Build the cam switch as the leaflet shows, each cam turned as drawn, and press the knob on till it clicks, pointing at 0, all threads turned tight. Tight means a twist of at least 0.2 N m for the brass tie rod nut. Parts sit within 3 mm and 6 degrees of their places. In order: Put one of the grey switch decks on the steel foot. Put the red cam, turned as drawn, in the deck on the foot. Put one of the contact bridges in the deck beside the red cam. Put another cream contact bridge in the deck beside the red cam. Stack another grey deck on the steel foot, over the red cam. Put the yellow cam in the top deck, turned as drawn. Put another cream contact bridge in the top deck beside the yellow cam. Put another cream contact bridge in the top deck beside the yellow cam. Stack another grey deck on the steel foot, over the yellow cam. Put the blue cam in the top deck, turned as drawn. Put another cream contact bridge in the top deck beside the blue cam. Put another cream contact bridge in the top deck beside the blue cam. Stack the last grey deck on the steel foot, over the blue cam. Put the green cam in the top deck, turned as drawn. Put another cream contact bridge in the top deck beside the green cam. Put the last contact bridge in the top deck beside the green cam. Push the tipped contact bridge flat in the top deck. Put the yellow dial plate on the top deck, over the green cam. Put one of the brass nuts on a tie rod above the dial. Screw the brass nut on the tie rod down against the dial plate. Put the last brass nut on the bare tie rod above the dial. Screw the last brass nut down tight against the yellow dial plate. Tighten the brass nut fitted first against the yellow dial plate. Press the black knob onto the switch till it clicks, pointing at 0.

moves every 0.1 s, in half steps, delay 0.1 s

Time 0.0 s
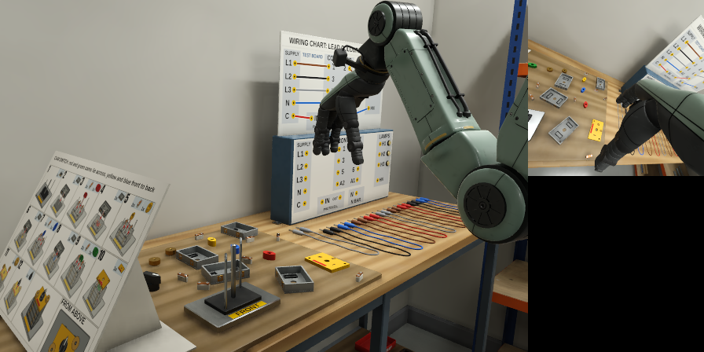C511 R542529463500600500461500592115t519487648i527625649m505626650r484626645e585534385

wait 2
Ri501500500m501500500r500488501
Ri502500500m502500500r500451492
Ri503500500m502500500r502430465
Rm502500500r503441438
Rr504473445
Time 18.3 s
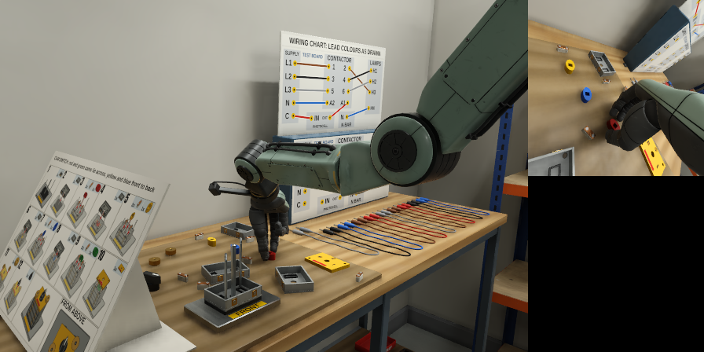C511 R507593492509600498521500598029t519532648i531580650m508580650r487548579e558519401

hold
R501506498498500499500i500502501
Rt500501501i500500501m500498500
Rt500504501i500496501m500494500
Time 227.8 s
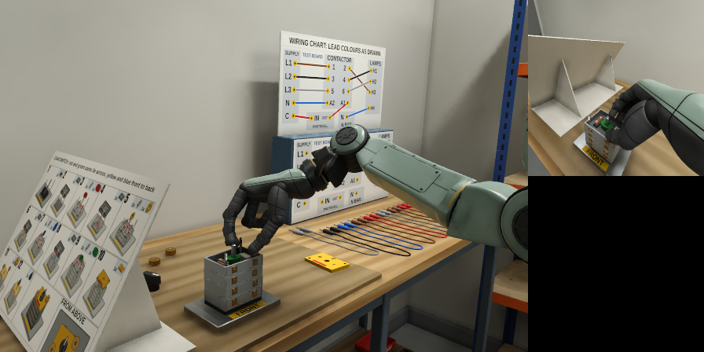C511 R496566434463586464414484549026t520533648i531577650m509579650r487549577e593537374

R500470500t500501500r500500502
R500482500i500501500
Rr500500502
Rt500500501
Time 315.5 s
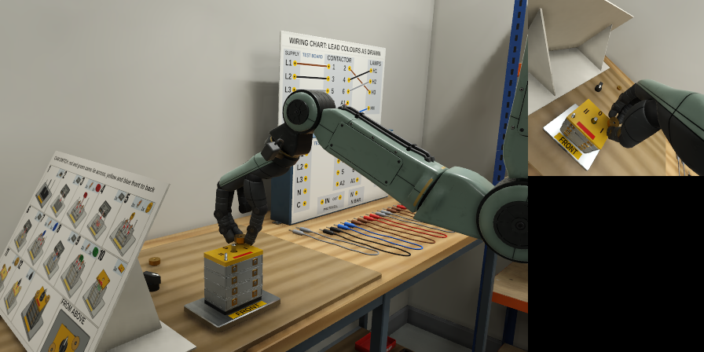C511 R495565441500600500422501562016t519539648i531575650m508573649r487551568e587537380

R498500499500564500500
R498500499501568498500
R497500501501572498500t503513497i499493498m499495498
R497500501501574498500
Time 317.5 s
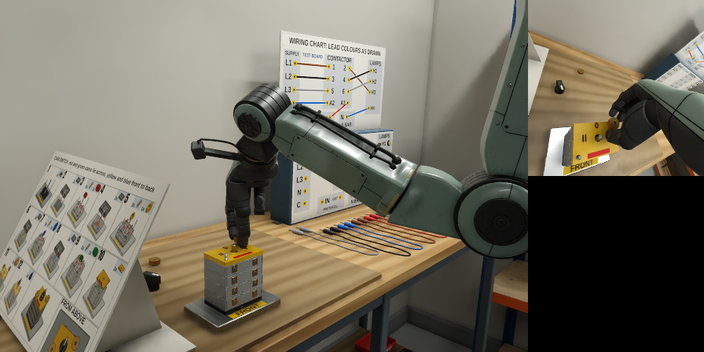C511 R495565440501600500477500597026t519533649i531578650m508578649r487549576e580537381

R500500500501434503500i499500500r500500502
R500500500499436502500
R502500501499436502500
R501500503499436502500
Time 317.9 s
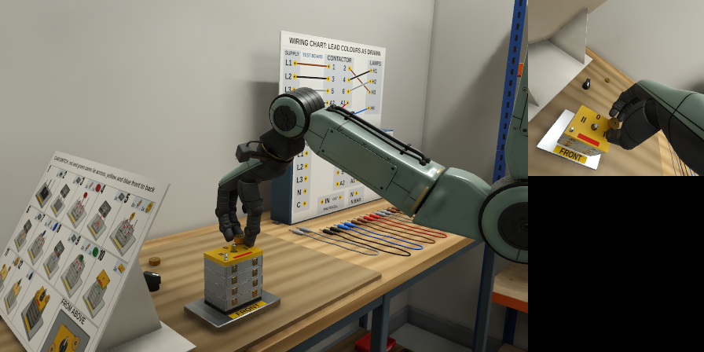C511 R495565440501600500432500574026t519533649i531578650m508578649r487549579e587537379

R501500503500438500500
R499500502500436500500
R500500500498436499500
R502500501498432499500
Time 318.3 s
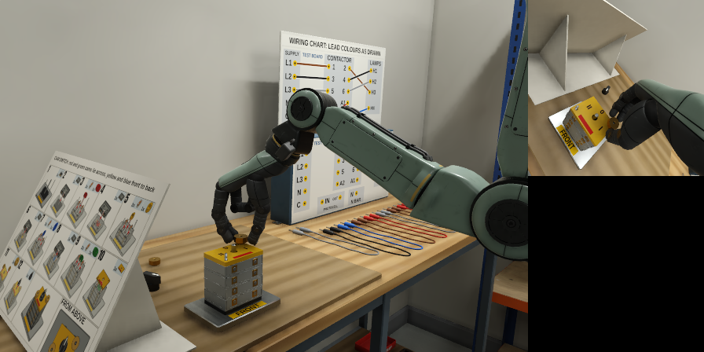C511 R495565441500600501406500533026t519533649i530578650m508578649r487549579e586537382

R501500503500426500500
R499500502500422500500t500502500i500498500m500498500
R499500502498416499500t500505500i500496500m500496500
R501500503498416499500t501502500i500499500m501500500
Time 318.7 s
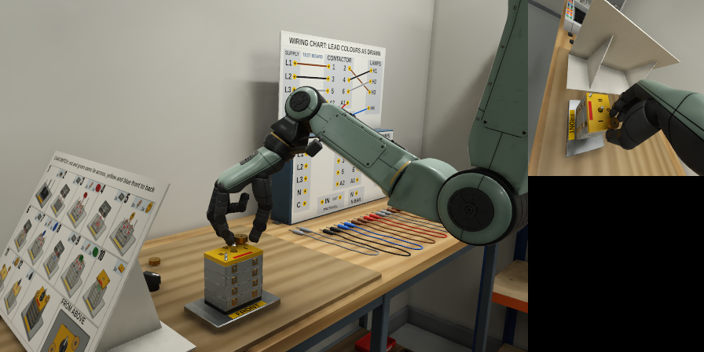C511 R495565441500600501402500479026t519534649i530578650m508578649r487549579e578536391

R499500502498428499500t501506498i500497499m500498499r500500499
R500500500499452497500t501511497i499494498m500496498r500500496
R501498498499490497500t501514496i499492498m499493498
R501498498498526499500r500500496
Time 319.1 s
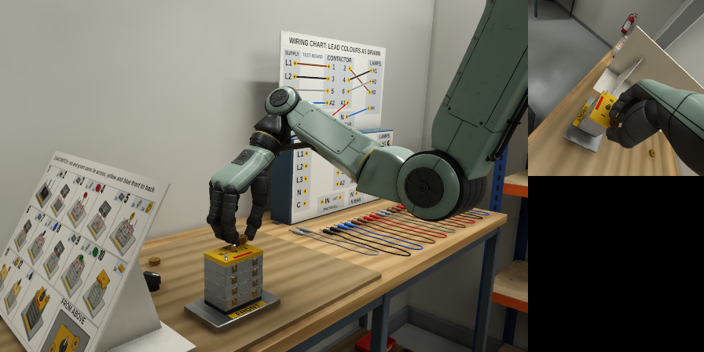C511 R495565441499600501426500433018t520538648i531576650m508575649r487549578e569531403

R501500498500552500500i499493498r500500497
R501500498500568500500t502511497m500498499r500500497
R501500498500576500500t502513497i499493498m500497499r500501497
R500500500500582500500r500501497
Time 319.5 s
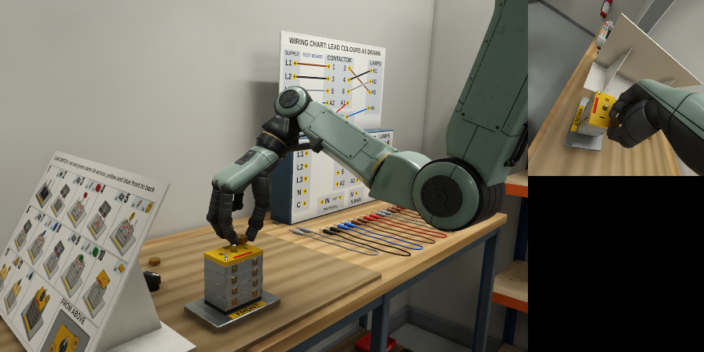C511 R495565441500600500405500468016t519539648i531575650m508573648r487549573e577535393

R501500498502578501500m500496499r500501497
R501500498502572501500r500501497
R498500499502568501500
R498500499503566499500
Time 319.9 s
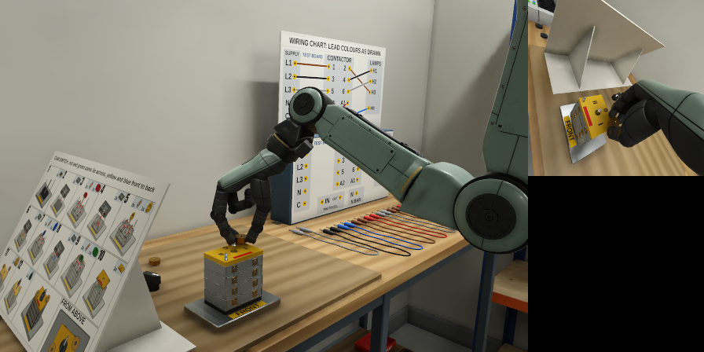C511 R495565441500600500403500525016t519539648i531575650m508573649r487550569e585537382

R498500499503564499500i499492498r500501499
R498500499500564500500
R497500501500564500500
R497500501500564500500t503511497i498493498
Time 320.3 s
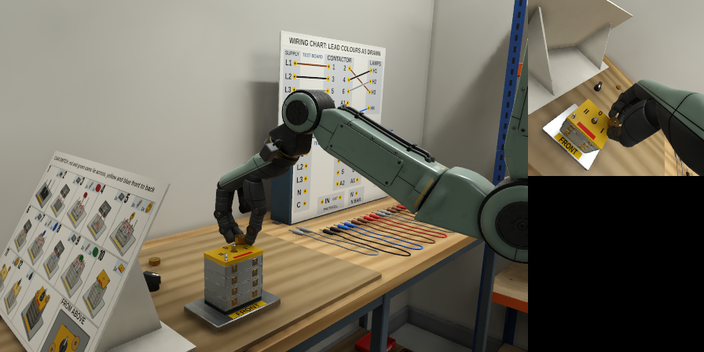C511 R495565440500600500426500568016t519539648i531575650m508573649r487551568e587537379

R497500501502564501500t503510497i498494498m500497499
R497500501500568500500t503509497i499495498m500498499
R497500501501572498500
R497500501501572498500t502512497i499494498m500498499
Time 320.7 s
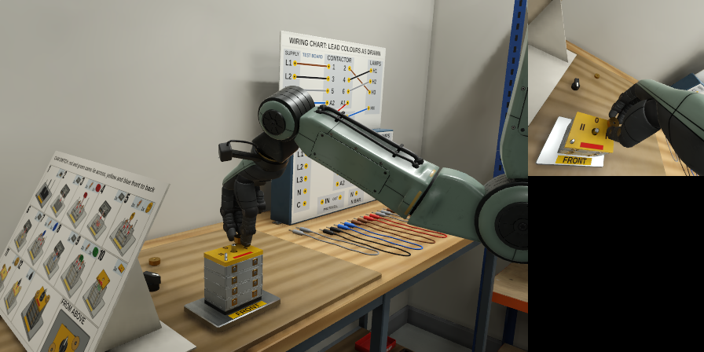C511 R495565440499600500462500593017t519538648i531575650m508573649r487552568e584537380

R497500501500570500500t502514496i499494498m500497499
R499498502498564499500t502509498i499496499m500498499
R499498502499548497500t501501500i500499500m500499500
R499500502499528497500t501499500i500501500m500501500
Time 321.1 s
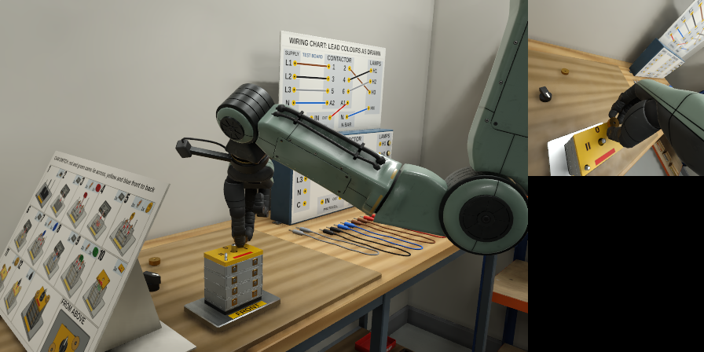C511 R494565440499600501518500598017t519538648i531574649m508573649r487552568e570535384

R499500502498512499500t501499500
R500500500i500502500m500501500
Rt501500500i500502500m500502500
Rt501499500i500502500
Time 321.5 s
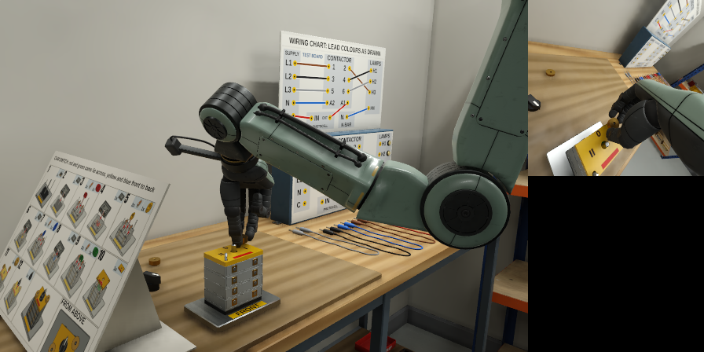C511 R494565440500600500526500597021t519536649i531576650m508574649r487552568e569535384

R500500500501496498500i500501500
R500500500501482498500t500499499
R500500500500466500500
R503500499499448502500m500501500r500499503
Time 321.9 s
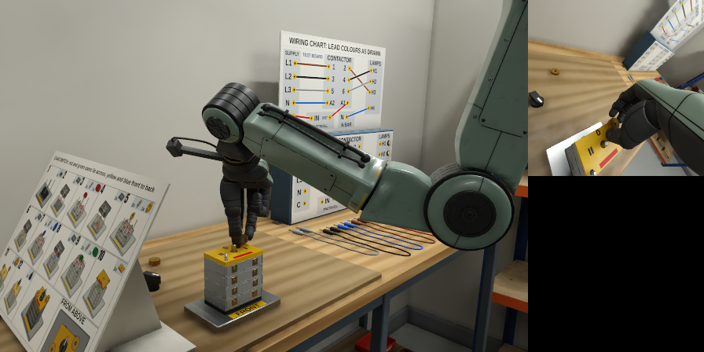C511 R494565441501600501517499599023t519535648i531577650m508576649r487552568e570535384

R503500499499434502500t500500501m500502500r500498505
R503500499500428500500i500501500r500498506
R502500501500428500500t500499501m500502501r500499506
R502500501500432500500r500499506
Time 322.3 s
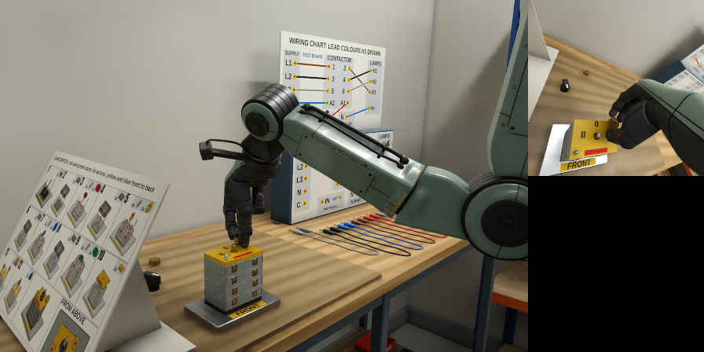C511 R495565440501600500468500595024t519534649i531578650m508577649r487549573e581537381

R502502501499434502500
R502500501499436502500r500499503
R502500501499436502500r500500502
R499500502499438502500
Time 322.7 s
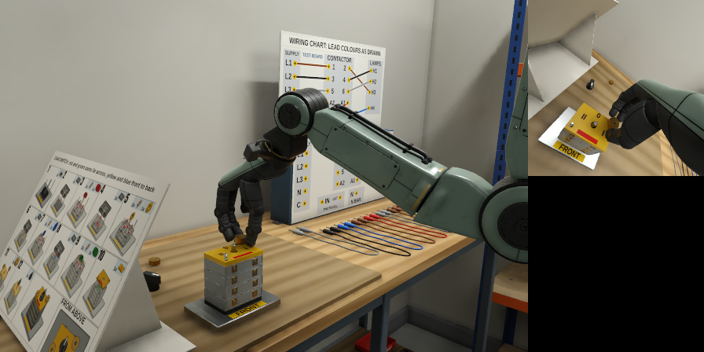C511 R495565440501600500426500568026t519534649i531578650m508579650r487548579e587537379

R499500502500438500500
R499500502500436500500
R502500501500434500500
R502500501500430500500
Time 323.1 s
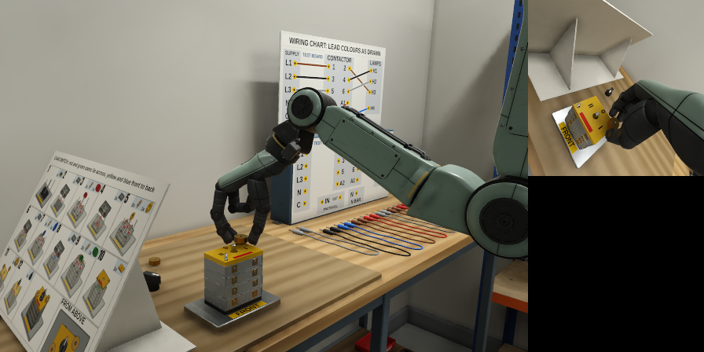C511 R495565441500600501403500525026t519534649i531578650m508579650r487549580e585537382

R502500501498426499500
R499500502498420499500t500504500i500498500m500497500
R499500502498414499500t500505500i500496500m500496500
R499500502498418499500
